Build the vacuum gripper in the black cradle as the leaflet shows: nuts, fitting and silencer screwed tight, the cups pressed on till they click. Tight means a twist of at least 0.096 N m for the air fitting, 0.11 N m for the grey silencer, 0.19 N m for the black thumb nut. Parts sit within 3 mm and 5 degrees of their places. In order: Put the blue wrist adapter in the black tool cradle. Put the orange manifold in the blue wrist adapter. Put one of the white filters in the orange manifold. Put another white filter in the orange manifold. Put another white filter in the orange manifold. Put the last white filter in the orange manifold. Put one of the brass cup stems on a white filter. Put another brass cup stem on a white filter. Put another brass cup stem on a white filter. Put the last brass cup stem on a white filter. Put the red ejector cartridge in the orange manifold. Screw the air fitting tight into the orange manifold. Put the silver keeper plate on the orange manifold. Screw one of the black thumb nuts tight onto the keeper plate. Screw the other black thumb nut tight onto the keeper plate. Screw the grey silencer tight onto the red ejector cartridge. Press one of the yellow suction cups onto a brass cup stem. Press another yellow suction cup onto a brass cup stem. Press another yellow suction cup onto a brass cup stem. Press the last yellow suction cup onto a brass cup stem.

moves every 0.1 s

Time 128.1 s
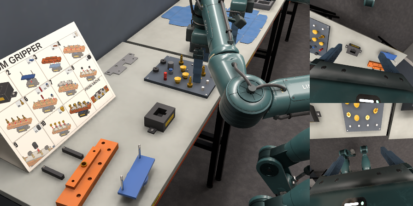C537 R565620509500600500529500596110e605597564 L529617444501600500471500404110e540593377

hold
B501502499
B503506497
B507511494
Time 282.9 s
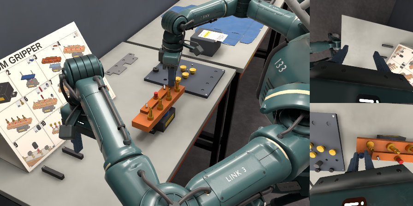C537 R512654487500600500468500405018e573600530 L463635379499600499412500548076e501602319

R500499500500561500500
R500499500500560500500
R500499500500560500500
R500499500500561500500
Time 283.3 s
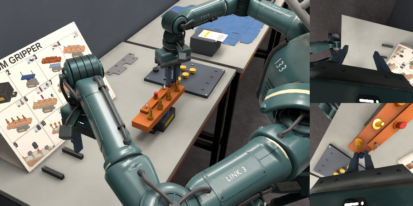C537 R512654487500600500407500463018e573598530 L463635379499600499412500548076e501602318

R500499500500561500500
R500500500500560500500
R499500500500559500500
R499499500500543500500
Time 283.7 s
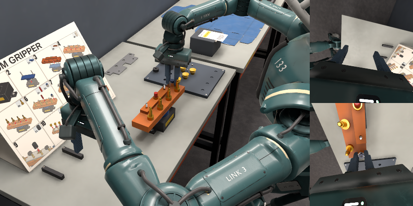C537 R512654487500600500412500547018e573598530 L463635379499600499412500548076e501602318

R500499499500520500500
R500499499500505500500
hold
R500500500500500500515
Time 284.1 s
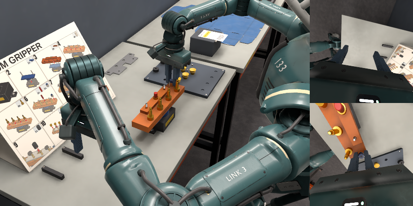C537 R512654487500600500422500562018e573598530 L463635379499600499412500548076e501602318

R500500500500500500507
hold
hold
R500500500500499500500
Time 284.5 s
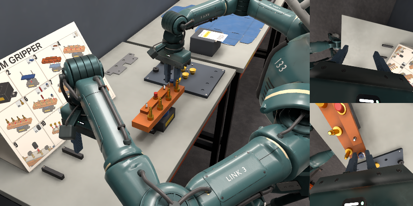C537 R512654487500600500422500562025e573598530 L463635379499600499412500548076e501602318

R500500500500482500500e500498500
R500500500500459500500
R500500500500445500500
R500500500500441500500
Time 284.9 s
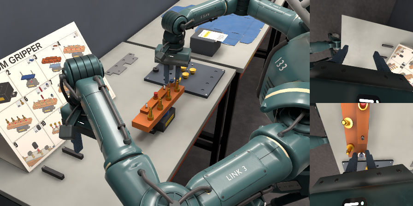C537 R512654487500600500402500519025e573598530 L463635379499600499412500548076e501602318

R500500500500439500500
R501500500500439500500
R501501500500440500500
R500500500500440500500e500500500
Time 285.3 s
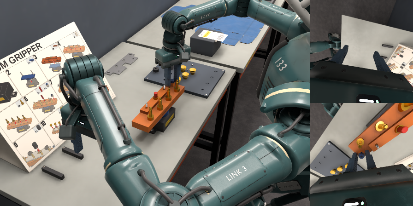C537 R512654487500600500422500437025e573599530 L463635379499600499412500548076e501602318

R499500500500439500500
R499500500500439500500
R500500500500440500500
R500500500500440500500
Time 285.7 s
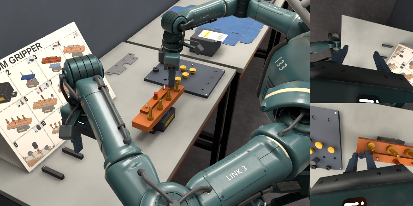C537 R512654487500600500499500400025e573600530 L463635379499600499412500548076e501602318

R500500500500440500500
R500500500500439500500
R500500500500439500500e502497501
R501500500500440500500
